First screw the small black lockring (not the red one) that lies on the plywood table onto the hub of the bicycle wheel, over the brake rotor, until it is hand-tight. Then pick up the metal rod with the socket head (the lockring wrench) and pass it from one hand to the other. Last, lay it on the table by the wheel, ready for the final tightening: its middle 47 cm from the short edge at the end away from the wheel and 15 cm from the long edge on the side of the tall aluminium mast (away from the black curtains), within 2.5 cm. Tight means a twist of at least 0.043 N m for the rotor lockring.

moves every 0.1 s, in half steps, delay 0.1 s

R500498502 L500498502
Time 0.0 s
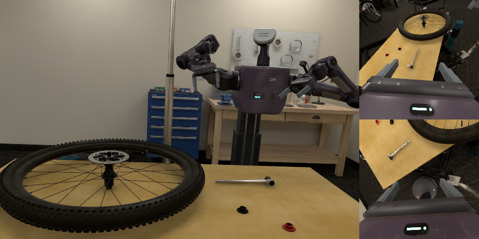C511 R535532607512594467411524538110e507495697 L628532575426555462466519592110e738533621

hold
R500500498
R498500492500500502500
R499498484501500504500e502476489
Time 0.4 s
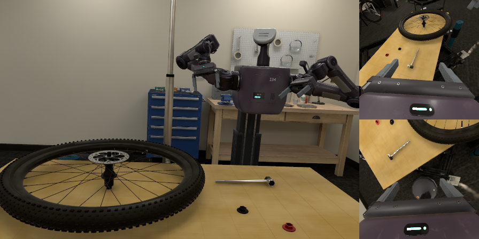C511 R535532606511594468410524538110e506494695 L628532575426555462466519592110e738533620

R497498474499500504500e506470487
R496500468499498504500e504468481 L503500504
R497502462499498504500e505462473
R497504454499500506500e506456466
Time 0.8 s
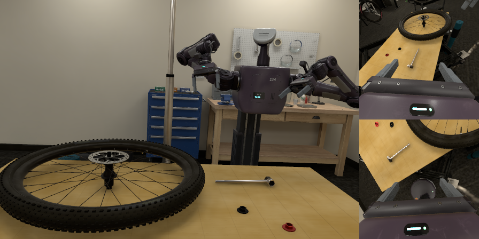C511 R534532598508594468409521537110e508486691 L628532575426555462466519592110e738533621

R500506447499498506500e504454460
R503510442497498505500e505456454
R504514438497498505500e505458452
R506518436496498503500e506460446
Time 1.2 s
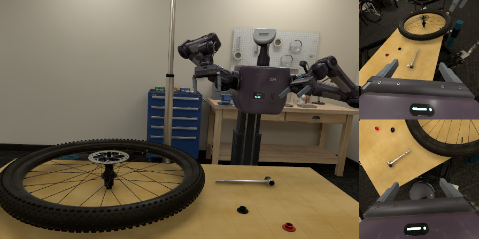C511 R534535585505594468408517536110e509476681 L628532575426555462466519592110e738533621

R509522433496498501500e507462442
R512528435494498501500e506468440
R514532438494498501500e506474438
R517532442496498499500e506478438
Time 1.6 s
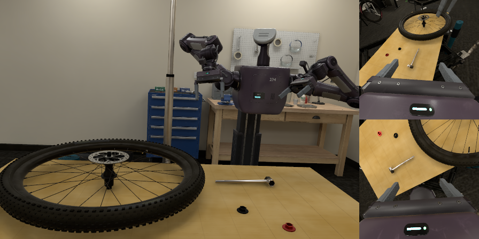C511 R536541570505594465407517534110e511468668 L628532575426555462466519592110e738533620

R518534446495498497500e506482440
R517534452495498497500e505488444
R517532460495498497500e504492448
R516528466495498497500e503496455
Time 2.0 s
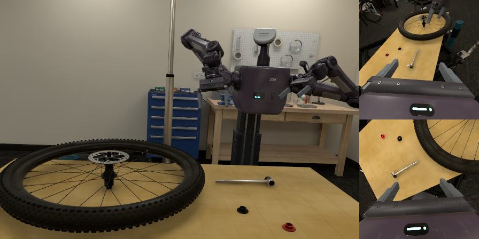C511 R540549558507593464407520532110e512465655 L628532575426555462466519592110e738533621

R513524475497500496500e503498463
R511518482497500496500e502500471
R508510488
R506504497
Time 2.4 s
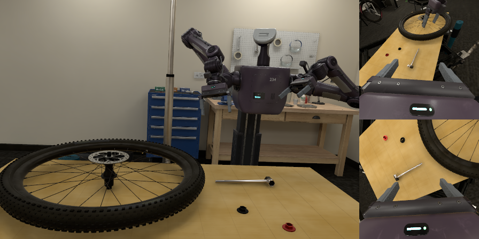C511 R542553554509592462408522531110e513465650 L628532575426555462466519592110e738533621

hold
hold
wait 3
R501498504
hold
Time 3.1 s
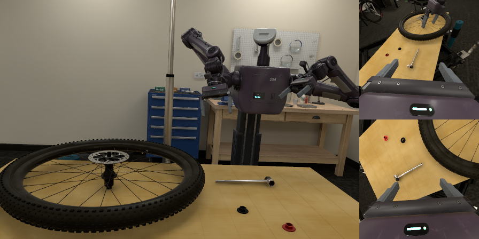C511 R543554553509592462408522531110e513465649 L628532575426555462466519592110e738533621

hold
R501498504
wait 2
R500498502
R502500498498498498500
R503502493493496497500e481518496
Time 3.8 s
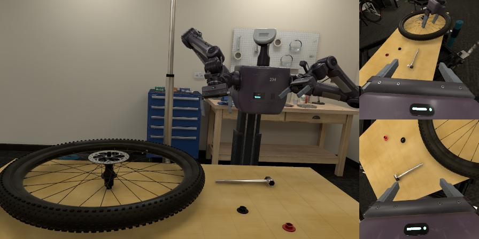C511 R543554553510592462408523530110e512465649 L628532575426555462466519592110e738533621

R504506489489496496500e468532494
R507508482487494496500e464540493
R508508480485494495500e460550492
R510510478483494495500e456560492
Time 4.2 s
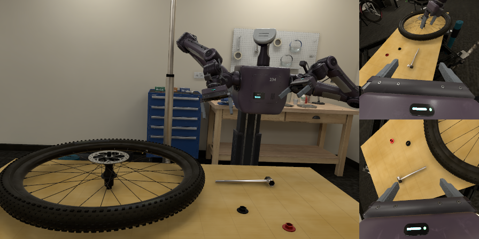C511 R544555550514588455407527525110e507471649 L628532575426555462466519592110e738533621

R509510476479494496500e453570491
R509510474479494496500e455578490
R511508473479496496500e459584490
R509510476479498498500e464592491
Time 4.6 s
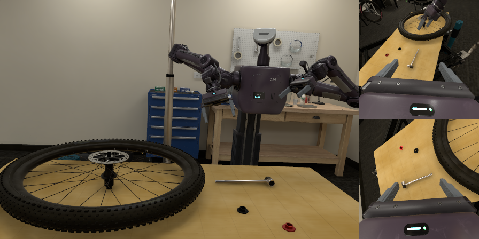C511 R546558543520578441407535515110e494492647 L628532575426555462466519592110e738533621

R510510478479498498500e472592491
R510510480481500498500e480586492
R509510484484502499500e486584493
R508508488484502501500e491582496
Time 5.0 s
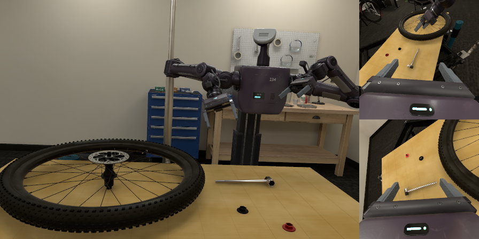C511 R548561538521570432408538510110e490507646 L628532575426555462466519592110e738533621

R506506491486502501500e497570494
R505506495490502502500e499560496
R504506499494502501500e503552495
R502504500494502501500e502538500
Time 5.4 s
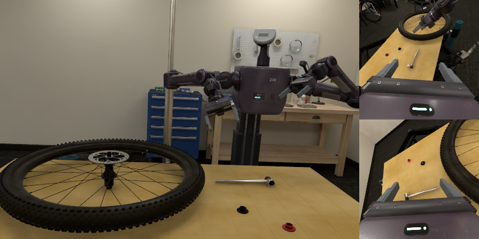C511 R549562535519564425408538508110e489524645 L628532575426555462466519592110e738533620

Re502526500
R501498504
hold
hold
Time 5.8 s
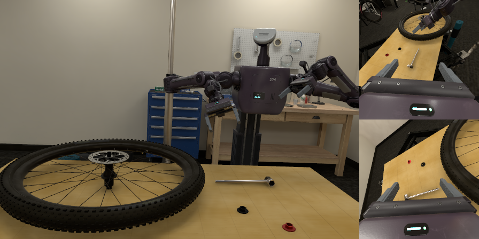C511 R550563534519562424408537508110e490530645 L628532575426555462466519592110e738533621

hold
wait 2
R499500506
hold
hold
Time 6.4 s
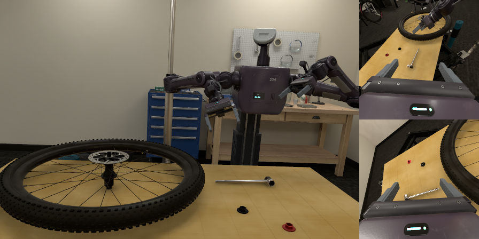C511 R550563535519563424408537508110e490530645 L628532575426555462466519592110e738533621

hold
hold
R498498502500500498500
R496500499498502498500
R495502493498502498500e503512495
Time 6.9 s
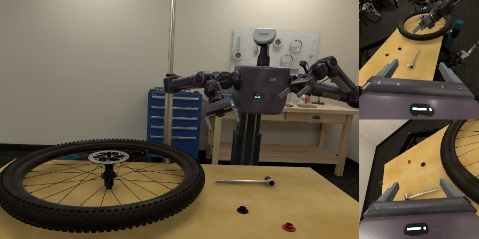C511 R549563534519562424408538508110e490530645 L628532575426555462466519592110e738533621

R493504485497502496500
R491506477497504494500
R493512473497506494500e505520485
R495512466497504494500e506526480
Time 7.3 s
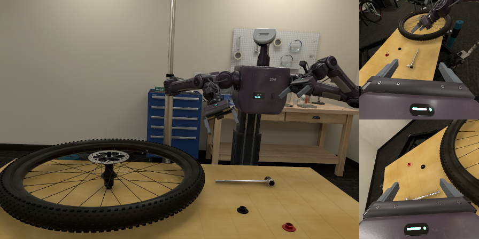C511 R548565528519560422410542510110e491534643 L628532575426555462466519592110e738533621

R499516462495504495500e510532478
R502520459495504495500e513532473
R505522454495504497500e516532466
R513522451496502499500e517528460
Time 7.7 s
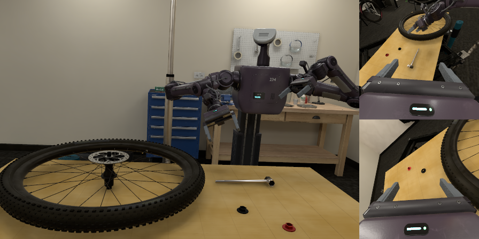C511 R548570518518557420412545512110e493540637 L628532575426555462466519592110e738533621

R520524447494500501500e521526453
R526522446494500503500e524522448
R530520445495498505500e526514446
R532518445494498509500e528508444
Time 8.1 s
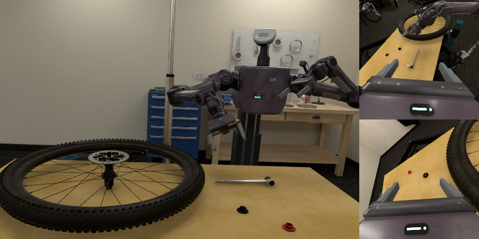C511 R553575505518554418411544509110e498544626 L628532575426555462466519592110e738533621

R534514446493498514500e529500441
R532508447491496518500e529492441
R528502448492496520500e531484441
R525496450492496522500e530480445
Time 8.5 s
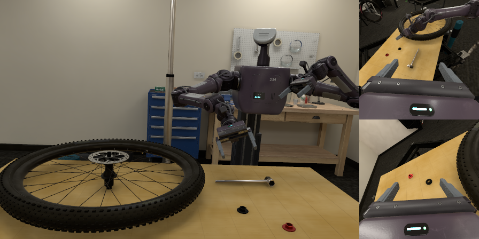C511 R559578494514552416406534505110e503543617 L628532575426555462466519592110e738533621

R519488453490496522500e531476449
R514484457488498523500e528474456
R508478460488500523500e527474460
R503476465490500522500e526474464
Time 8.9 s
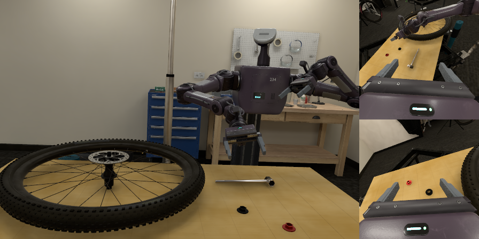C511 R563575482506546412401515501110e510536604 L628532575426555462466519592110e738533621

R500476469492500520500e524476469
R499478476493500516500e520480476
R498480482494500511500e513482483
R496484489496500509500e510486488
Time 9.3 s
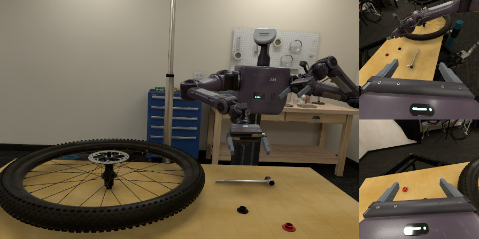C511 R563571476500542409400502501110e513531600 L628532575426555462466519592110e738533621

R497490496497500505500
hold
hold
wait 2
R502498502
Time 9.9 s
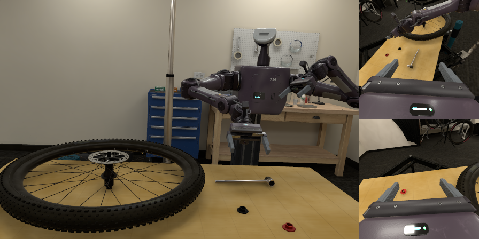C511 R562570475500541409400500501110e514530599 L628532575426555462466519592110e738533621

R502498500
hold
hold
hold
R501500504 L500502502
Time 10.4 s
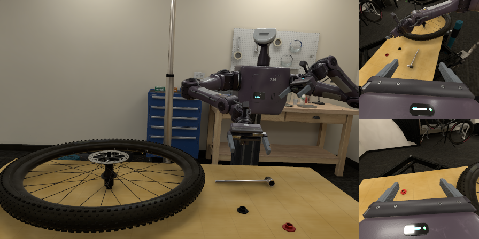C511 R563570474500541409400500501110e514530599 L628532575426555462466519592110e738533621

R501510504e505514495 L500512502e498516498
R500526502e505528495 L501526504e498530498
R500538502e505538495 L501536504e500538500
R500544502e505544495 L500544502e500544502
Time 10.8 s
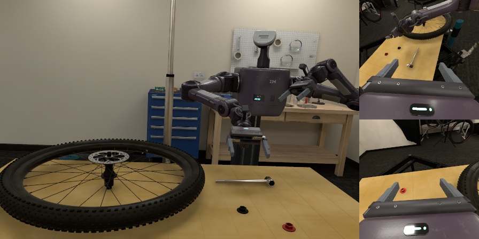C511 R563576475500541409400500501110e514535599 L628538575426555462466519592110e738538621

R500546502e506546497 L500548502e500546502
R500540502e506542497 L500542502e500544500
R501536504e506540497 L501538504e500540498
R501536504e504542497 L501538504e498542498
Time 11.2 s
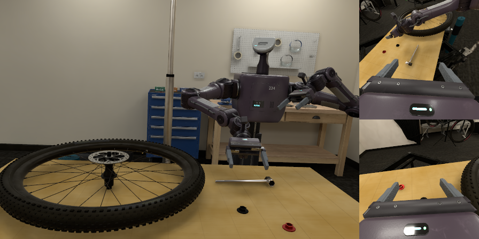C511 R563586474500541409400500501110e514545599 L628548575426555462466519592110e739548622

R498534502e506540497 L500534502e497540496
R500532502e505536495 L498532502e497536496
R500534502e505538495 L500536502e500536498
R500538502e505542495 L500538502e500542498
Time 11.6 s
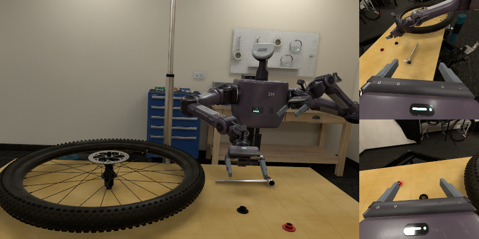C511 R563594474500541409400500501110e514553599 L628556575426555462466519592110e739556622

R500542502e506544497 L500540502e498546498
R500534502e506538497 L501534504e498538498
R500528502e504534497 L501532504e500534500
R499530504e504534497 L501532504e500534498
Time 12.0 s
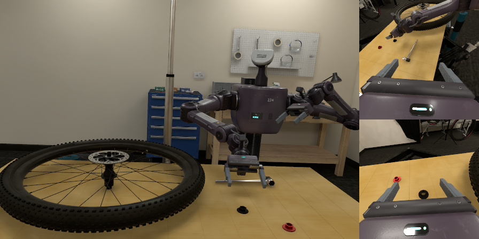C511 R563602474500541409400500501110e514562599 L628565575426555462466519592110e739564622

R499530504e504536497 L500530502e499534496
R500520502e503532495 L500522502e496532493
R502508502e505518495
L500500502
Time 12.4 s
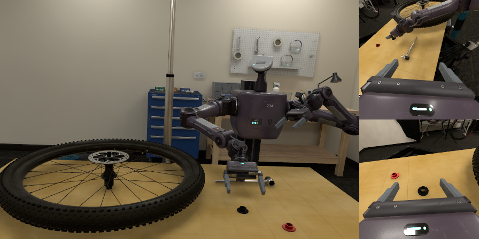C511 R563607474500541409400500501110e514568599 L628569575426555462466519592110e738570621

hold
hold
hold
R498502500500506500460
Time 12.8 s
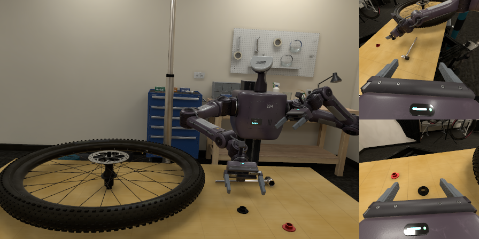C511 R563607475500541409400500501110e514568599 L628569575426555462466519592110e738570621

R498504498500510500460
R497506496500514500460
R495510495498520502500
R495512495498524502460
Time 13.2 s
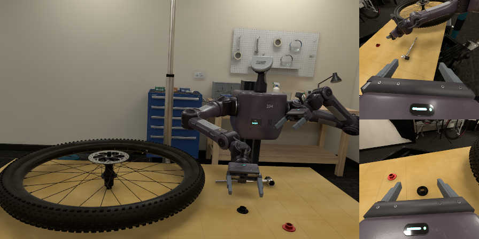C511 R562609473489540409401500512081e518569596 L628569575426555462466519592110e738570621

R495514495500528500460
R493514493500530500472
R495516493500530500484
R495514495498528500500
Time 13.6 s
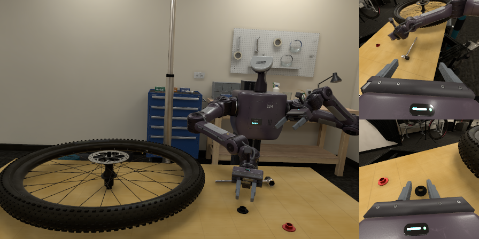C511 R560613471469541414406500533036e526573591 L628570575426555462466519592110e738570621

R495512497498524500500
R496516499500520500500
R496522501500514500500
R498522500
